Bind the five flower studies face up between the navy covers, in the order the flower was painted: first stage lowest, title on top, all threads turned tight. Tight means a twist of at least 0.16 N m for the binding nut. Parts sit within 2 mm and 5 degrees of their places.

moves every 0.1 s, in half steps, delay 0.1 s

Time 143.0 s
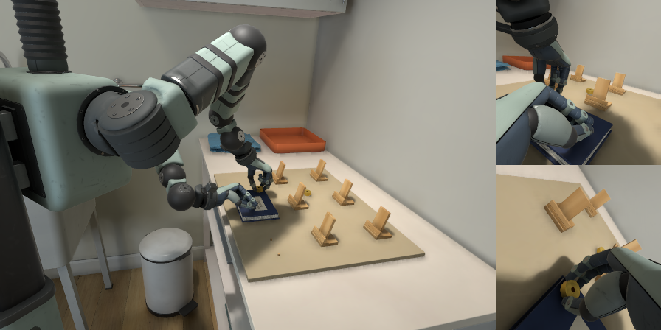C523 R511608463500600500594500534015t508525604i521552605m504554605r492534548e497504420 L506606431587546484470523407000t511467604i518460605m503459605r490459601e427549464

R502500496500540500500t511520493i497491497m500488495r500501499
R500500498500538500500
R498500500500538500500
R498500502500538500500t512520493i498489496m500490496r500501499
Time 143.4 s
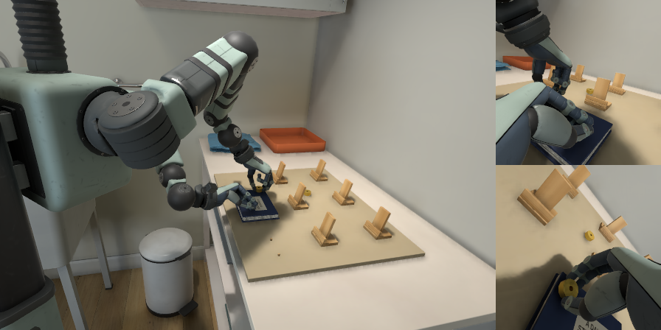C523 R511608462500600500600500506015t509525604i520553605m504552605r492535547e493507424 L506606431587547484470523407000t511467604i518460605m503459605r490459601e427549464

R498500504500528500500
R498500504502518500500t513520493i497487495m501493497
R498500504502510502500
hold
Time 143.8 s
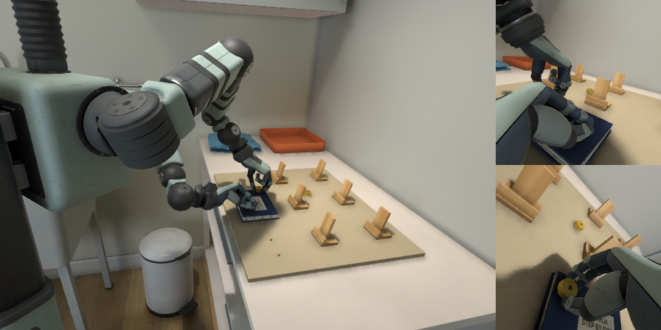C523 R511608462501600500599499487014t508525604i521554605m505551604r492536546e490510427 L506606431587547484470523407000t511467604i518460605m503459605r490458601e427549464

Rt515520493i497486495
hold
Rt510515495i499489497m500496499
Rt503505499i499496499m500499500
Rt499500500i499500500m500501500
Rt500499500i500501500m500501500
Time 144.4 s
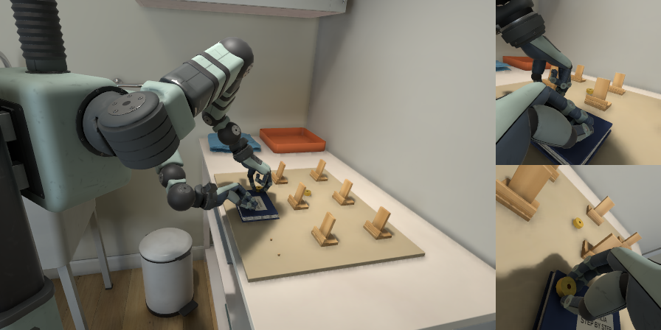C523 R511608462500600500599500486014t510525604i520554606m505549604r492536546e490510427 L506606431587547484470524407000t511467604i518460605m503459605r490458602e427549464

Rt501499500m500501500
Rt502499500i500501500m500501500
Rt502497500i500503500m500503500
Rt503494500i500507499m500509500r500499503
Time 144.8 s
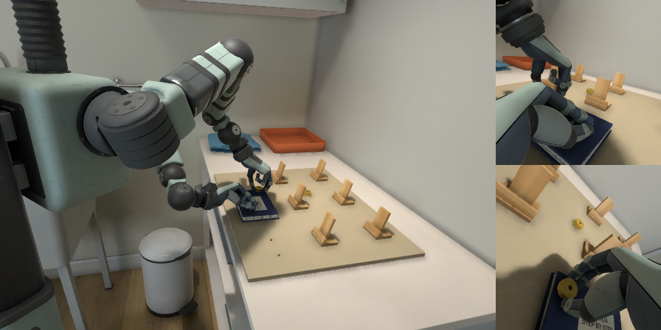C523 R511608462500600500599500486019t508523604i520556606m505552604r492536546e490510427 L506606431587547484470523407000t511467604i518460605m503459605r490459601e427549464

R498500504500498500500t504493500m500511500r500498505
Rt503496501i500503500m501510500r500498506
Rt502499500m500504500r500499505 Lt501496499
Rt501501500m500499500r500500504
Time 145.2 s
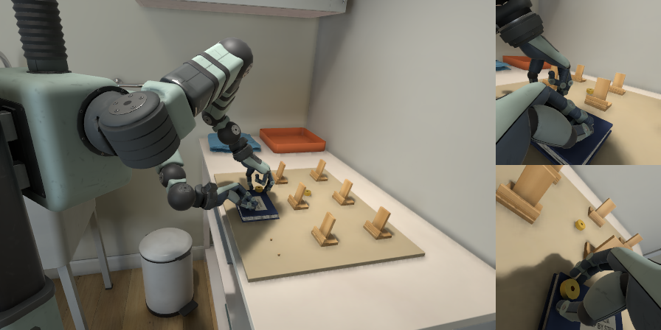C523 R511608463500600500599500486034t512516604i520563605m505562605r492534551e490510427 L506606431587546484470523407000t511467604i518459605m503459605r490459601e427549464

Ri500499500m500498501r500500503
hold
hold
R500498498500486500500 Li500500499
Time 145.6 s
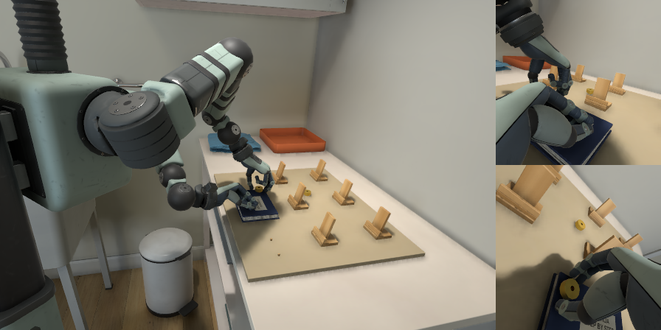C523 R511608463500600500599500486032t513517604i520562605m505562605r492534555e490510427 L506606431587546484470523407000t511466604i518459605m503459605r490459601e427549464

R500498498500468500500e518488486
R500500500500444500500
R500500500500424500500
R502498498500414500500
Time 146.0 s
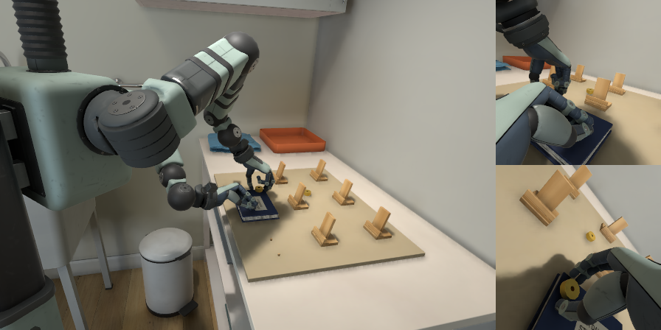C523 R511608463500600500598500518032t513517604i520562605m505562606r492534555e493507424 L506606431587546484470523407000t511466604i518460605m503459605r490459601e427548464

R500498498502418500500i500498500m500498500
R500500498502436500500t500504501i500495500m500494500 Lt501497499
R500500500500458500500i500495500
R500500502500478500500t500504500i500495500m500494500
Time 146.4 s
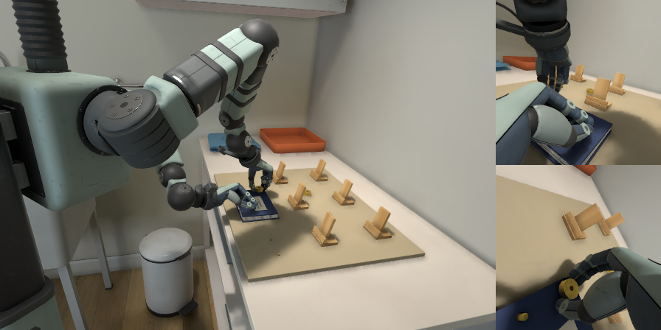C523 R511608463500600500576500565027t513519605i520559605m505558606r492534555e502502413 L506606431587547484470523407000t511466604i518460605m503459605r490459601e427548464

Rt500506500i500495500m500494500
Rt500506500i500495500m500494500
Rt500500499i500495500m500499500
Rt500505498i500498499m500496498
R498500498t501515495i499494497m499492496r500500498
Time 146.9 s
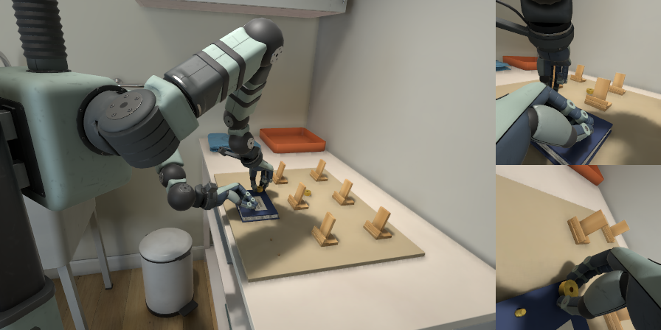C523 R511608463500600501572500570020t513521605i520553606m506554606r492534555e504501411 L506606431587547484470523407000t511467604i518460605m503459605r490459601e427548464

R498500498500506500500t502524492i498490496m499488494
R498498498500512500500t502525491i498489496m499487494r500500497
R500498498500522500500t502523492
R500498498498532500500r500500498
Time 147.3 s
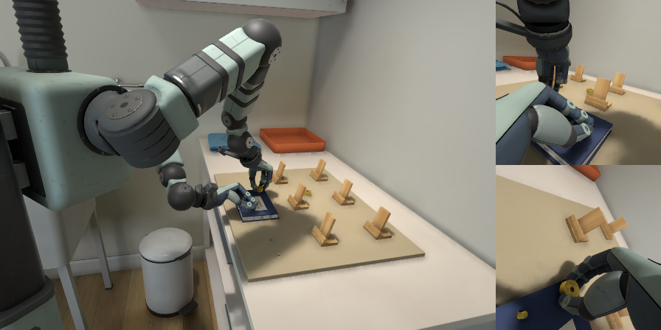C523 R511608463500600501576500565017t512524604i520553605m505554606r492534553e503501412 L506606431587547484470523407000t511467604i518460605m503459605r490459601e427548464

R500498498498536500500r500500498
R500500498500536500500t505523492r500500498
R500498496500536500500 Li501499500
R500498496500536500500r500500498
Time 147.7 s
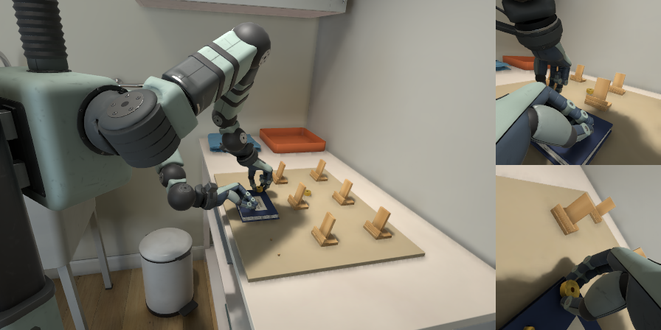C523 R511608463500600500590500544016t509524604i520552605m505554606r492534550e498503418 L506606431587546484470523407000t511467604i518460605m503459605r490459601e427548464

R500500498500538500500e484518520
R500498496500538500500t510522492m500486494r500501498
R500498496498536500500
R498500496498536500500
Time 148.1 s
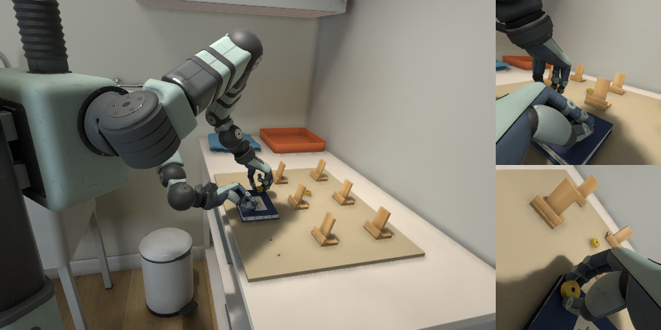C523 R511608463500600501598500518015t507525604i521552605m505555606r492535548e495506422 L506606431587546484470523407000t511466604i519460605m503459605r490459601e427549464

R498500496500538500500t512522492i497490497m499485493r500501499
R498500496500536500500
R498500496500528500500
R498500496500518502500t512522492i497489496
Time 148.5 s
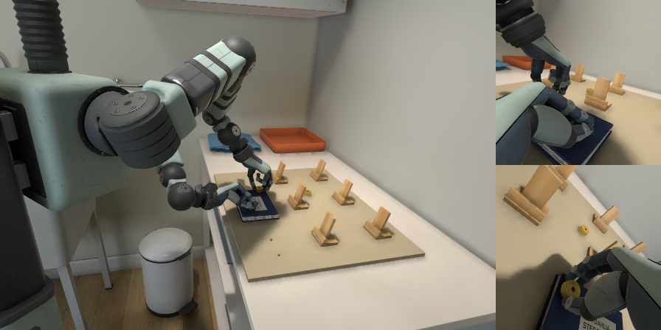C523 R511608463501600501600499493015t508525604i521552605m504555606r492536547e491509426 L506606431587546484470523407000t511466604i519460605m503459605r490459601e427549464

R498500496498510502500
hold
hold
Rt509517495i497491497m500488495
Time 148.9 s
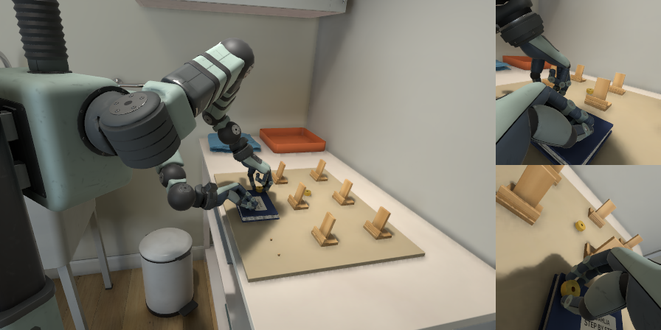C523 R511608463500600500599500487016t510525604i521552605m504555606r492536547e490510427 L506606431587547484470523407000t511466604i519460605m503459605r490459601e427549464

Rt503506499i499497499m500496499 Li500499500
Rt499500500i500501500m500501500
Rt500499500
R498500496500500500500i500501500
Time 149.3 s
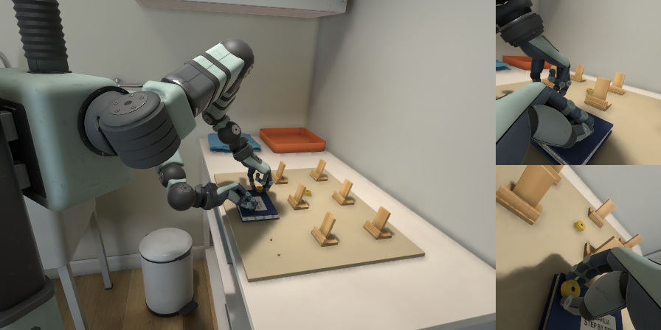C523 R511608463500600500599500487018t509524604i522554605m504557606r492536547e490510427 L506606431587546484470523407000t511466604i518460605m503459605r490459601e427549464

Rt501499500m500500499
Rt500497500i499502500m500503500
Rt501494500i499506499m500507499r500499502
Rt502494500i499507499m501505500r500499504
